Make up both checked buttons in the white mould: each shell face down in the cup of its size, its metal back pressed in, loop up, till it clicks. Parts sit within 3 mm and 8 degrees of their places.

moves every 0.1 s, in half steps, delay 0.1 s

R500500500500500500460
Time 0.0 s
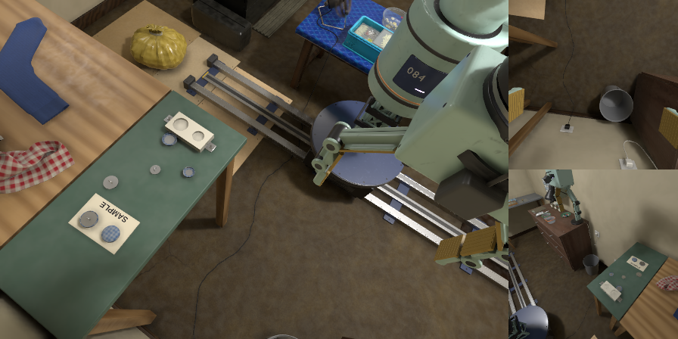C564 R557597282500600500583500444176e614450364

R495502504500500500460
R486506513500500500460
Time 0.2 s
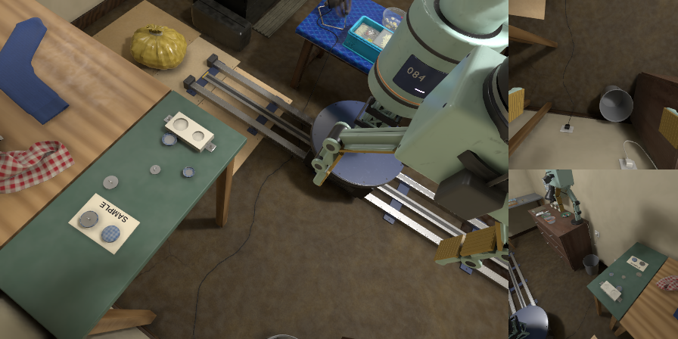C564 R557597282500600500583500444172e614450364

R468516526500500500460
R450526541500500500460
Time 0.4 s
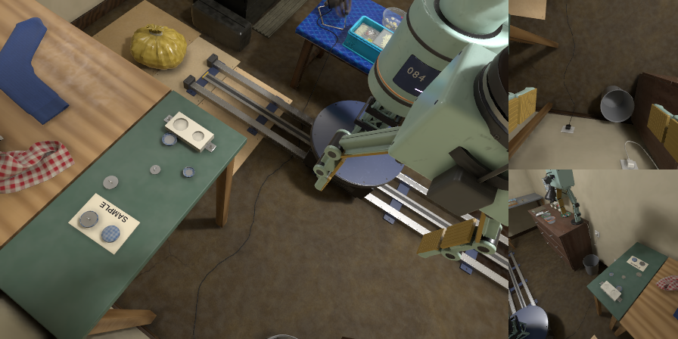C564 R555598284500600500583500444145e613450365

R434534553500500500460
R425538562500500500460
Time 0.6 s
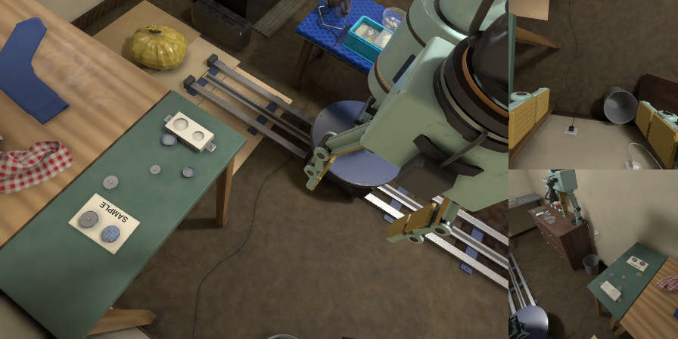C564 R550601288500600500583500444116e610451365

R421540564500500500460
R419542565499500502472
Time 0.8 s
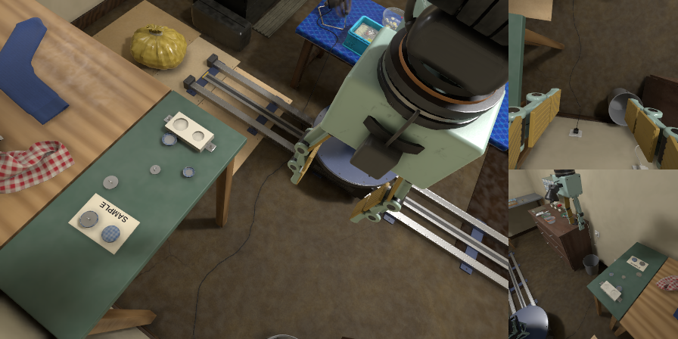C564 R542605295501600500583499445087e605452367

R420540563501500503500
R421538564
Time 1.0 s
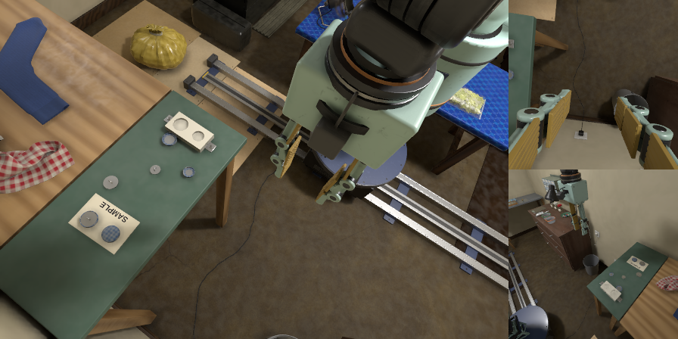C564 R533610301501600499583499445066e600454369

R421540564
R420540566
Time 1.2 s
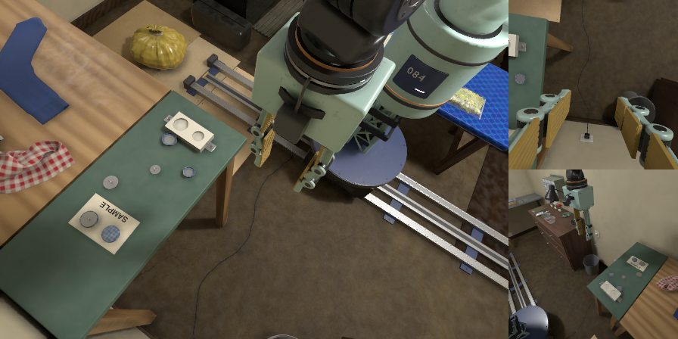C564 R525614308501600500583499445066e594456371

R420540566
R421542564
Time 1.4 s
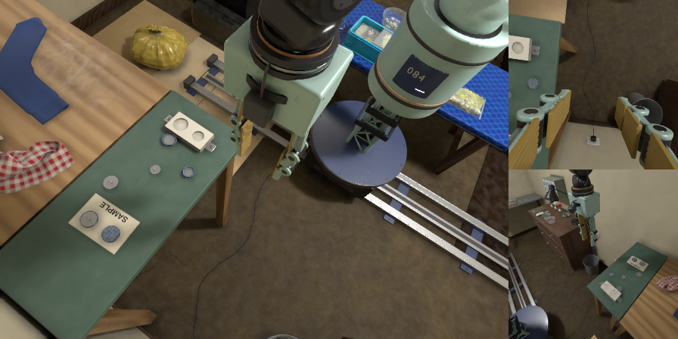C564 R517618315501600500583499445066e588458373

R421540564
R421540564
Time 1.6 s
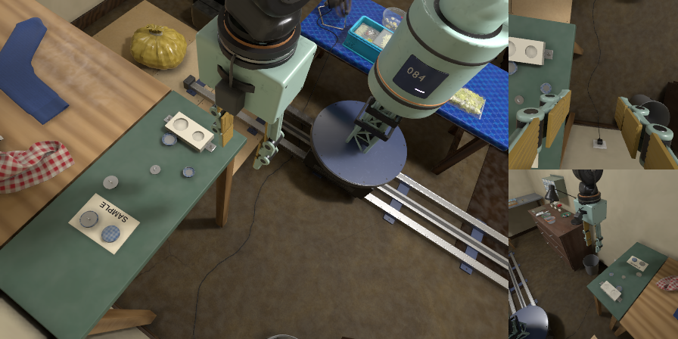C564 R509622321501600500583499445066e582461375

R420542563
R421544564
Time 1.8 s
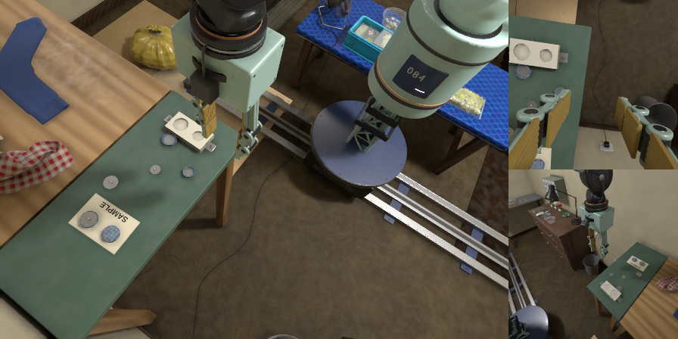C564 R501626328501600500583499445066e576464378

R422546562
R425548562
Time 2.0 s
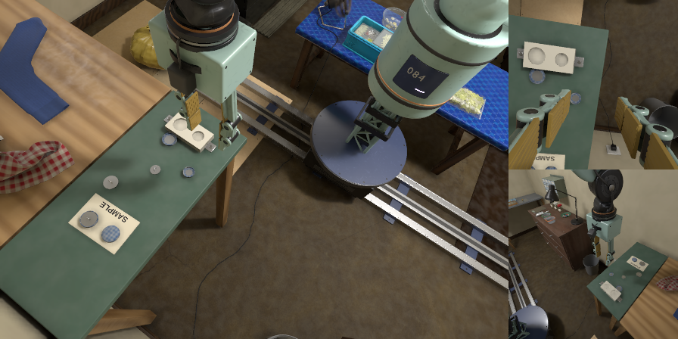C564 R493631335502600500583498445066e569468380

R424550559
R426556560
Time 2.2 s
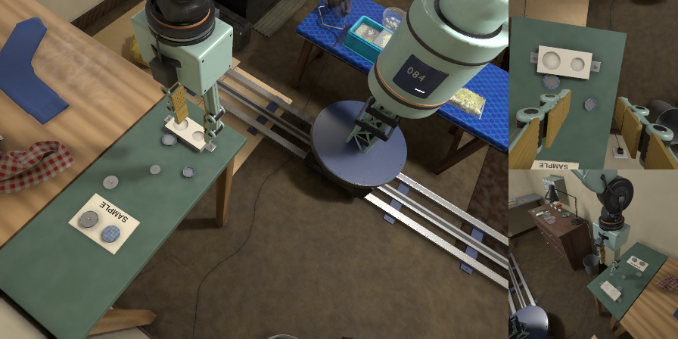C564 R485636341502600500583499445066e563472383

R434556553
R446552544
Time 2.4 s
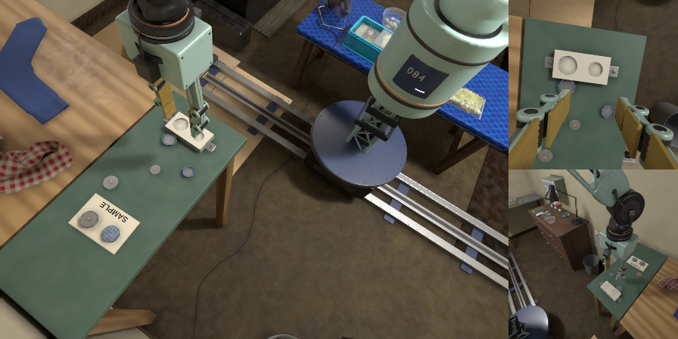C564 R477642347502600500583498445066e557477385

R459544532
R470534522
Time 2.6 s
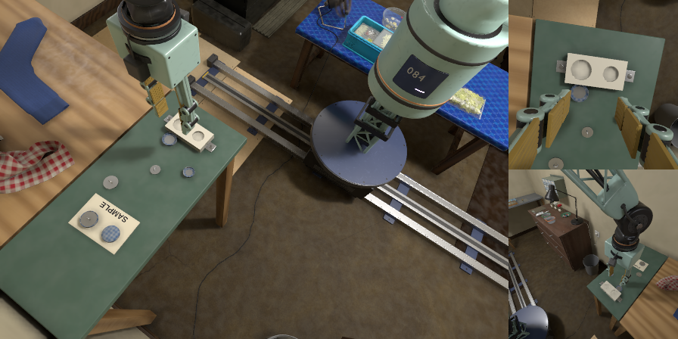C564 R472647351502600500583498445066e551482387

R481524514
R489514508
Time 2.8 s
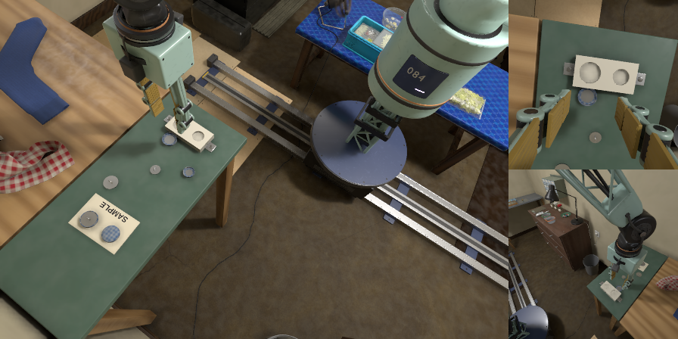C564 R469650354501600500583499445066e548485388

R496506503
hold
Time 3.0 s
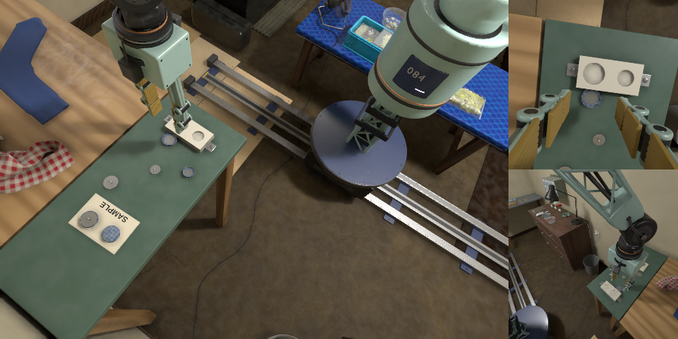C564 R468651354501600500583499445066e547486389

hold
R500500500
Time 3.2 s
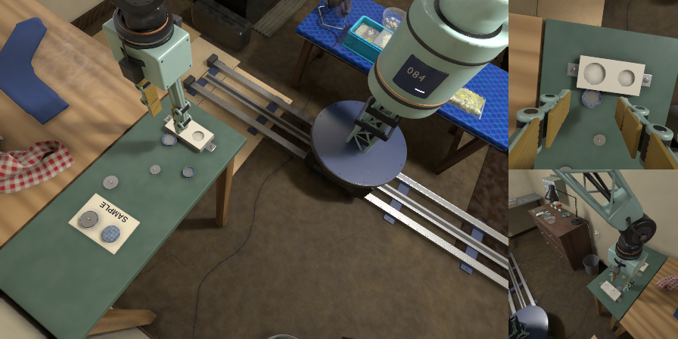C564 R468652354500600500583500445066e547486388

R500500500500500500488
R498508499
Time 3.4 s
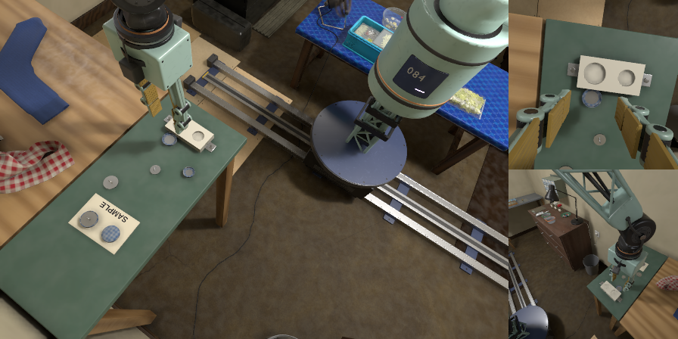C564 R468652354500600500583500445066e547486388

R496520495
R492542489
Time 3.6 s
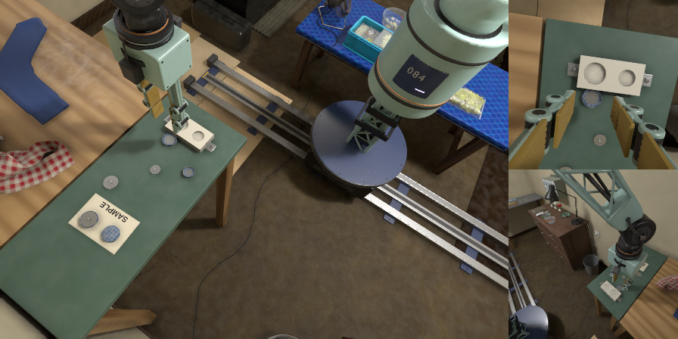C564 R468652354500600500583500445054e547486388

R490564485
R492570489
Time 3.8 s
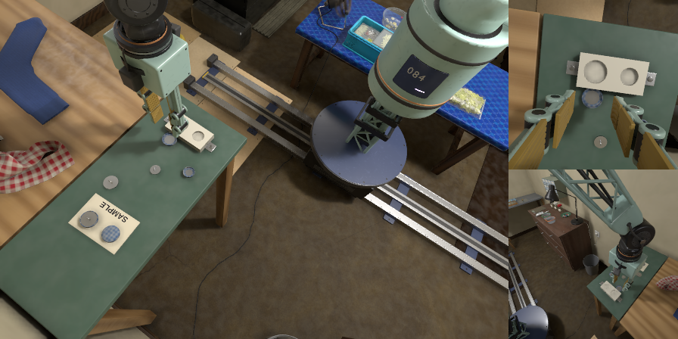C564 R467657353501600500583500445054e545489387

R496564495
R498544499
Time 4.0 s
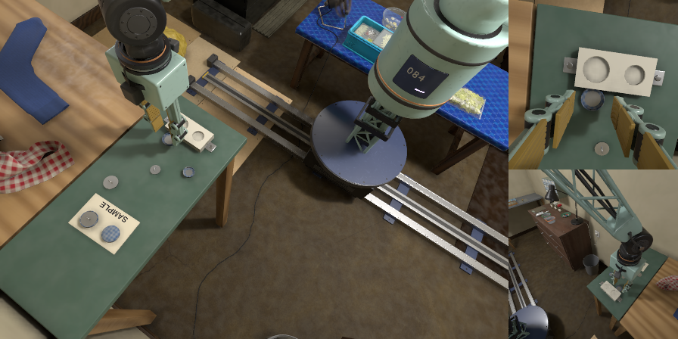C564 R467665352501600501583500445054e542495385

R500530500
R500514500
